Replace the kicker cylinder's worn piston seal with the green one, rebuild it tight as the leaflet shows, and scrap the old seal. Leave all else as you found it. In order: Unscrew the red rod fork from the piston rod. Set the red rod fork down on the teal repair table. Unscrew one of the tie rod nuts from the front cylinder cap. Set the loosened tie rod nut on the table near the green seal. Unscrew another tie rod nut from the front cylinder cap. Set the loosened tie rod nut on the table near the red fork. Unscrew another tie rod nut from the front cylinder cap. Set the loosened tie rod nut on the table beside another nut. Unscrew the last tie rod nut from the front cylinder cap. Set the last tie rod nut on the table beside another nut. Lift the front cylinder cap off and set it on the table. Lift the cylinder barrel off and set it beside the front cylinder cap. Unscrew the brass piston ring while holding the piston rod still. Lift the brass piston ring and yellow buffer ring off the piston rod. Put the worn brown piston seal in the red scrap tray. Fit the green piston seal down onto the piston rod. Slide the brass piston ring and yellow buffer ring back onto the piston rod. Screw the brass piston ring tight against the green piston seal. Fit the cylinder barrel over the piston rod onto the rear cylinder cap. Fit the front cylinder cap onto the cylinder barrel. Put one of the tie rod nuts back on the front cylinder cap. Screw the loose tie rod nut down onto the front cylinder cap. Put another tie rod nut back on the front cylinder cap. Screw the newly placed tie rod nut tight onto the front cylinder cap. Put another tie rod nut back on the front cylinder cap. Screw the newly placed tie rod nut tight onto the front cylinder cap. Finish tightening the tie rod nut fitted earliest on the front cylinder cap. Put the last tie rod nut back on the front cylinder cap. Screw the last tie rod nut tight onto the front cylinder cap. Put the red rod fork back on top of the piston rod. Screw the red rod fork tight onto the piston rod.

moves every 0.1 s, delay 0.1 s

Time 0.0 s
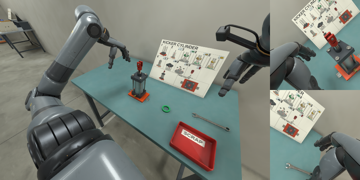C542 R579550314500600500571500570096t517487622i529606624m506607625r482607621e610524225 L480559371500600500429500430096t517513622i529394623m506393625r482393621e410572316 E545542

hold
R500498500 L500498500
R500493500e500493500 L500493500e500494500
R500487500e500486500 L500487500e500487499
R500481499e500481500 L500481499e500481499
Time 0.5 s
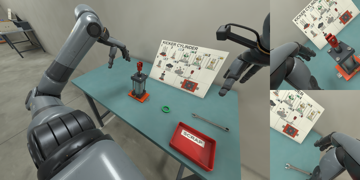C542 R579550314500600500571500570096t517487622i529606624m506607625r482607621e610524224 L480558371500600500429500430096t517513622i529394623m506393625r482393621e410572316 E545542

R500477499e500478500 L500477499e500478501
R500471500e499475500 L500472500e501474503
R500474500e499477500 L500474500e500476502
R500480500e500481500 L500480500e500480500
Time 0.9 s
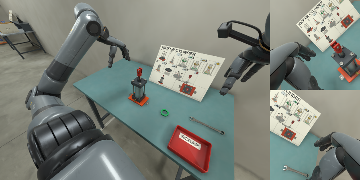C542 R579548314500600500571500570096t517487622i529606623m506607625r482607621e609523225 L480557371500600500429500430096t517513622i529394623m506393625r482393621e410571316 E545542

R500482500e500481500 L500481500e500481500
R500482500e500481500 L500481500e500481499
R500481500e500481500 L500480499e500481499
R500479499e500480500 L500480499e500480500
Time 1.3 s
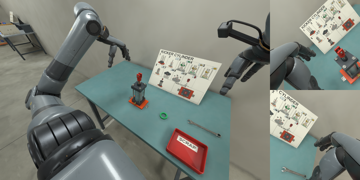C542 R579548314500600500571500570096t517487622i529606623m506607625r482607621e610523225 L480557371500600500429500430096t517513622i529394623m506393625r482393621e410571316 E545542

R500479499e500480500 L500480500e500480500
R500480500e500480500 L500480500e500480500
R500481500e500480500 L500480500e500480500
R500481500e500480500 L500481500e500481500
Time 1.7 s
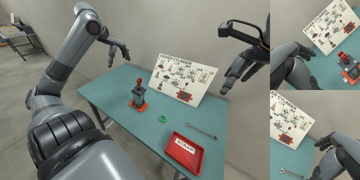C542 R579548314500600500571500570096t517487622i529606623m506607625r482607621e610523225 L480557371500600500429500430096t517513622i529394623m506393625r482393621e410571316 E545542

R500480500e500480500 L500480500e500480500
R500481500e500480500 L500480500e500480499
R500485499e501482500 L500485500e499483497
R500491500e501488499 L500491499e499489497
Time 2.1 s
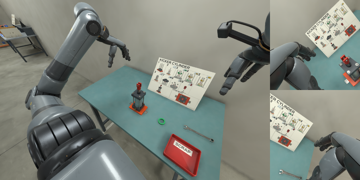C542 R579549314500600500571500570096t517487622i529606623m506607625r482607621e610524225 L480558371500600500429500430096t517513622i529394623m506393625r482393621e410572316 E545542

hold
R500499500
hold
hold
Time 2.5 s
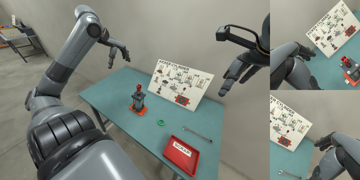C542 R579549314500600500571500570096t517487622i529606623m506607625r482607621e610524224 L480558371500600499429500430096t517513622i529394623m506393625r482393621e410572315 E545542

hold
B500500498
B500500492
B500500482
L501500500 B500500470
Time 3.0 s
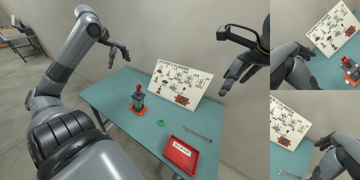C542 R579549314500600500571500570096t517487622i529606623m506607625r482607621e610524223 L480558371500600500429500430096t517513622i529394623m506393625r482393621e411572316 E545542

R502500499 B500500459
L503499499 B500500450
R502500498 B500500443
B500500437
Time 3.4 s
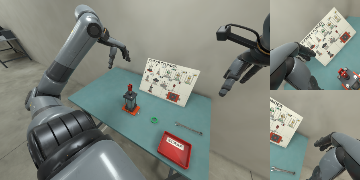C542 R579549314500600500571500570096t517487622i529606623m506607625r482607621e610524222 L481558371500600500429500430096t517513622i529394623m506393625r482393621e412572317 E545542

L500500500 B500500430
B500500424
B500500421
L501499499 B500500419
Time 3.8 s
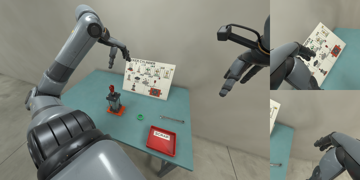C542 R579549314500600500571500570096t517487622i529606623m506607625r482607621e610524220 L481559371500600499429500430096t517513622i529394623m506393625r482393621e413572318 E545542

B500500419
B500500421
B500500423
B500500427
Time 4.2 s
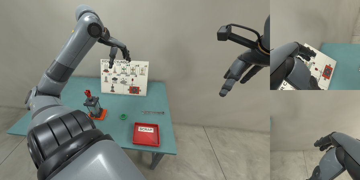C542 R579549314500600500571500570096t517487622i529606623m506607625r482607621e610524221 L481558371500600499429500430096t517513622i529394623m506393625r482393621e413572318 E545542

B500500432
B500500439
B500500448
B500500457
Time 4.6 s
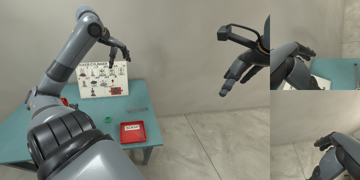C542 R579549314500600500571500570096t517487622i529606623m506607625r482607621e610524222 L481558371500600499429500430096t517513622i529394623m506393625r482393621e412572317 E545542

L498500500 B500500467
B500500477
R498500501 B500500487
L498500500 B498500496
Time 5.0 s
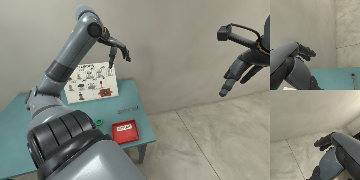C542 R579549314500600500571500570096t517487622i529606623m506607625r482607621e610524224 L480558371500600500429500430096t517513622i529394623m506393625r482393621e410572316 E545542

B490500500
B478500501
B465500501
B454500501
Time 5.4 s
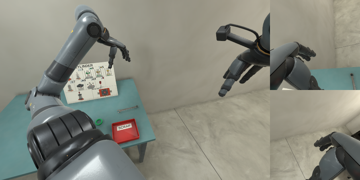C542 R579550314500600500571500570096t517487622i529606623m506607625r482607621e607524222 L480559371500600499429499430096t517513622i529394623m506393625r482393621e407572313 E545542

B446500501
B441500500
B437500500
B436500500
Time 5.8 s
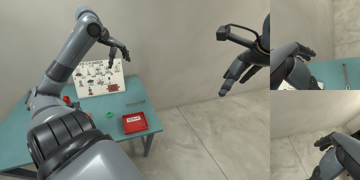C542 R579549314500600500571500570096t517487622i529606623m506607625r482607621e607524222 L480558371500600500429500430096t517513622i529394623m506393625r482393621e408572313 E545542

B437500500
B441500500
B448500500
R502501502 B457500501
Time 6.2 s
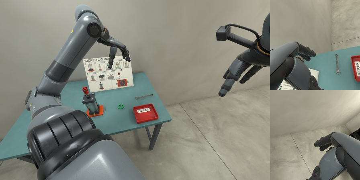C542 R579549314500600500571499570096t517487622i529606623m506607625r482607621e609524223 L480558371500600500429500430096t517513622i529394623m506393625r482393621e409572314 E545542

B469500500
B480500500
B492500501
B499500506
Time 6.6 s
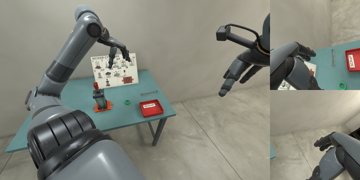C542 R579549314501600500571499570096t517487622i529606623m506607625r482607621e610524225 L480558371501600500429500430096t517513622i529394623m506393625r482393621e411572316 E545542

B501500514
B500500524
R497499500 L497500499 B499500534
B499500543
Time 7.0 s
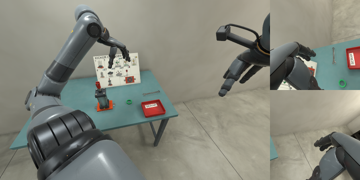C542 R579550314500600500571500570096t517487622i529606623m506607625r482607621e609524226 L480558371500600499429500430096t517513622i529394623m506393625r482393621e408572314 E545542

B499500552
L499500501 B499500558
B499500564
B499500569
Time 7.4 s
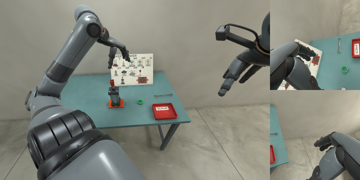C542 R578550314500600500571500570096t517487622i529606623m506607625r482607621e609524227 L480558371500600499429500430096t517513622i529394623m506393625r482393621e408572313 E545542

R499499500 B498500575
R498499500 B498500579
B498500581
B498500582
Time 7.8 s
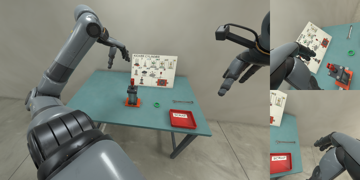C542 R578549314500600500571500570096t517487622i529606623m506607625r482607621e609524228 L480558371500600499429500430096t517513622i529394623m506393625r482393621e407572313 E545542

L500500499 B498500582
B498500582
B498500581
B498500578
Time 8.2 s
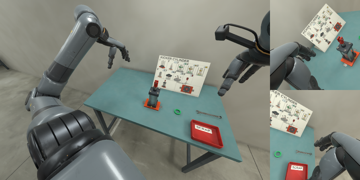C542 R578549314500600500571500570096t517487622i529606623m506607625r482607621e609524228 L479559371500600499429500430096t517513622i529394623m506393625r482393621e407572313 E545542

B498500572
B498500567
L501499499 B499500560
B499500554
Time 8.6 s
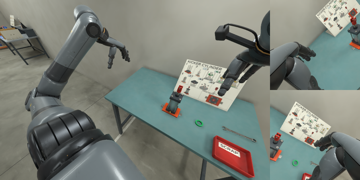C542 R578549314500600500571500570096t517487622i529606623m506607625r482607621e610524227 L480559371500600499429500430096t517513622i529394623m506393625r482393621e408572313 E545542

R501500499 B499500546
L501500500 B499500537
R501500499 B499500528
B499500519
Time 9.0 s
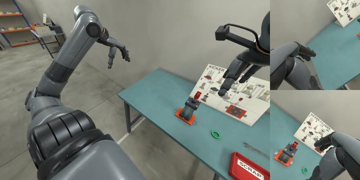C542 R578549314500600500571500570096t517487622i529606623m506607625r482607621e610524226 L480559371500600499429500430096t517513622i529394623m506393625r482393621e409572315 E545542

R502500499 L502499499 B500500510
hold
L502500500
hold
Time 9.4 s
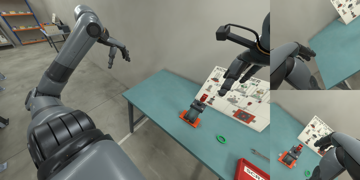C542 R579549314500600500571500570096t517487622i529606623m506607625r482607621e610524225 L480558371500600500429500430096t517513622i529394623m506393625r482393621e410572316 E545542

hold
hold
E497500
E480500
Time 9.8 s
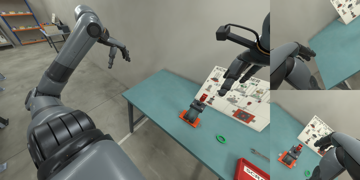C542 R579549314500600500571500570096t517487622i529606623m506607625r482607621e610524225 L480558371500600500429500430096t517513622i529394623m506393625r482393621e410572316 E545542

E450500
E416500
E389499
E376499
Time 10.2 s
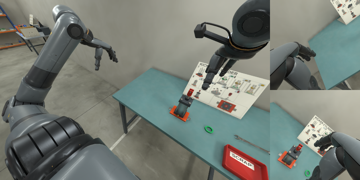C542 R558549329500600500553500585096t517487622i529606623m506607625r482607621e608524249 L449558362500600500447500415096t517513622i529394623m506393625r482393621e393572293 E532542

E380499
E401500
E436500
hold
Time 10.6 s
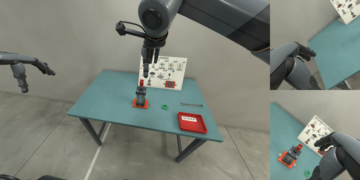C542 R504549344500600500507500600096t517487622i529606623m506607625r482607621e586524297 L392558322500600500493500400096t517513622i529394623m506393625r482393621e376572234 E504542

hold
hold
hold
hold
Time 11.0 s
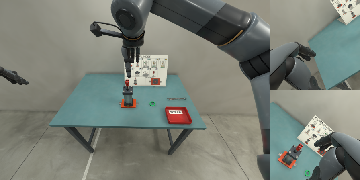C542 R496549344500600500500500600096t517487622i529606623m506607625r482607621e581524303 L386559314501600500500500400096t517513622i529394623m506393625r482393621e376572225 E500542

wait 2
R499500499500500501500
R497501498499500503500
R494502496497501506500
R491503493495502510500e504502499
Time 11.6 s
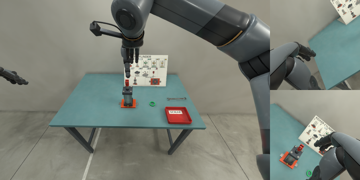C542 R494550343495600498501502600096t517487622i529606623m506607625r482607621e581525303 L386558314501600500500500400096t517513622i529394623m506393625r482393621e376572225 E500542

R486504490493503514500e506503499
R483503486491503518500e507506499
R480502483489505521500e508508499
R478499481485507524500e509510499
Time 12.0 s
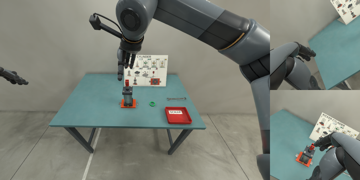C542 R486551337470594487504515599096t517487622i529606623m506607625r482607621e584527303 L386558314501600500500500400096t517513622i529394623m506393625r482393621e376572225 E500542

R476495478481509527500e510511499
R475490476477511530500e512512498
R476484475473513533500e513514497
R478476476468515534500e515514496
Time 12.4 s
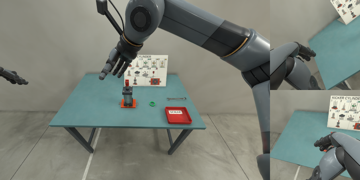C542 R474546326430564468505549587096t517487622i529606623m506607625r482607621e589532302 L386558314501600500500500400096t517513622i529394623m506393625r482393621e376572225 E500542

R482469480462517534500e514515496
R487463485456519534500e515516495
R493459492451520534500e515518494
R499456500446521534500e517517492
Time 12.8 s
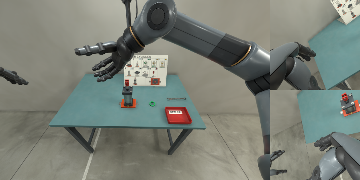C542 R466529319404501472488590542096t517487622i529606623m506607625r482607621e595538300 L386559314501600500500500400096t517513622i529394623m506393625r482393621e376572225 E500542

R506457510442520533500e515518492
R514460520439519531500e515516491
R520466528436518531500
R525475534434517531500
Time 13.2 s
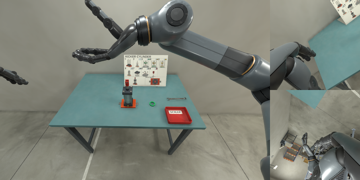C542 R472510329415453525447579469096t517487622i529606623m506607625r482607621e601544296 L386559314501600500500500400096t517513622i529394623m506393625r482393621e376572225 E500542

R529484538433515531500
R531494540434514530500
R533504540436513531500
R535513539436512533500
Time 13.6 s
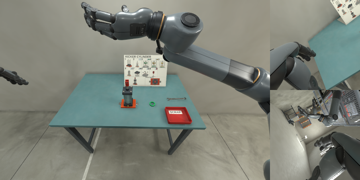C542 R486507347445476580418497443096t517487622i529606623m506607625r482607621e607550291 L386559314501600500500500400096t517513622i529394623m506393625r482393621e376572225 E500542

R535522537437512533500
R534529533440512533500e510512488
R534536529443514533500e511510487
R533540523446515532500e509510488
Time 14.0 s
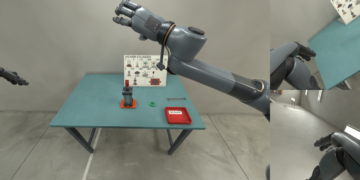C542 R501521362459532585433426496096t517487622i529606623m506607625r482607621e612556286 L386559314501600500500500400096t517513622i529394623m506393625r482393621e376572225 E500542

R531544518449516531500e509510488
R530545514453517529500e507507489
R528547509457519527500e507508489
R526545504461519525500e506505490
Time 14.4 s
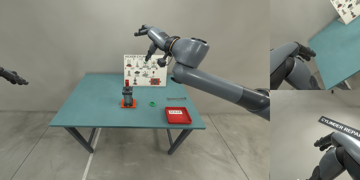C542 R514542367454566559477427564096t517487622i529606623m506607625r482607621e615560281 L386559314501600500500500400096t517513622i529394623m506393625r482393621e376572225 E500542

R524545500464519522500e507504490
R523542497468519518500e506501491
R520537494472519515500e505502492
R518534492476518513500e504502493
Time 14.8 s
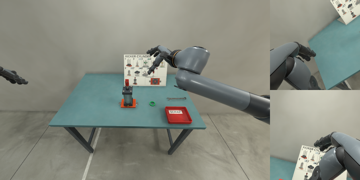C542 R523560366446575538517465592096t517487622i529606623m506607625r482607621e618561277 L386558314500600500500500400096t517513622i529394623m506393625r482393621e376572225 E500542

R515530491479515510500
R514525492483513508500
R511520493487511506500
R508515495490508504500
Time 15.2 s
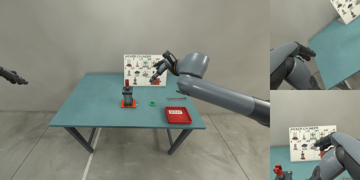C542 R529571362442576530539493592096t517487622i529606623m506607625r482607621e619562274 L386558314501600500500500400096t517513622i529394623m506393625r482393621e376572225 E500542

R505509496493505502500
R503505498496503501500
R501502499499501500500
R500500500
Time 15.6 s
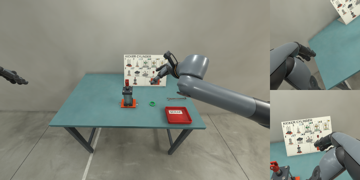C542 R531574361442577528544500590096t517487622i529606623m506607625r482607621e620562274 L386558314500600500500500400096t517513622i529394623m506393625r482393621e376572225 E500542

hold
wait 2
L501501502
L504503506500501499500
L507504510500501497500e500504508
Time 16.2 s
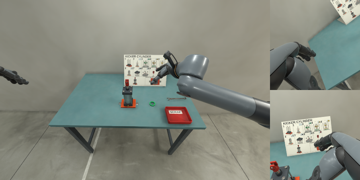C542 R531573361442577528544500590096t517487622i529606623m506607625r482607621e620562274 L387559315501600500499500400096t517513622i529394623m506393625r482393621e376572225 E500542

L510506515501501496500e501508514
L514508520501502496500e501508517
L519510523501503495500e502508521
L523510526500503495500e502507524
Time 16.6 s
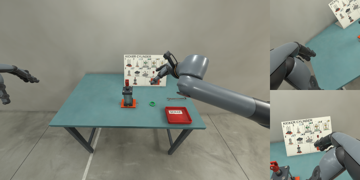C542 R531574361442577528544500590096t517487622i529606623m506607625r482607621e620562274 L393562323508600500497500400096t517513622i529394623m506393625r482393621e376575233 E500542

L528510530500504495500e503508529
L534510533501505495500e505507533
L539509534501505495500e506506534
L543508533500506496500e507503535
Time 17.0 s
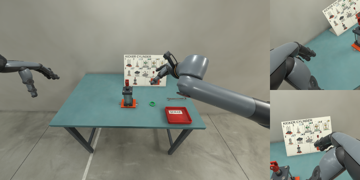C542 R531574361442577528544500590096t517487622i529606623m506607625r482607621e620562274 L407567336515599499490501401096t517513622i529394623m506393625r482393621e378577246 E500542

L547507533500506497500e508501536
L551506532501506498500e510498537
L553505529501507499500e511496537
L554504526501507500500e512493536
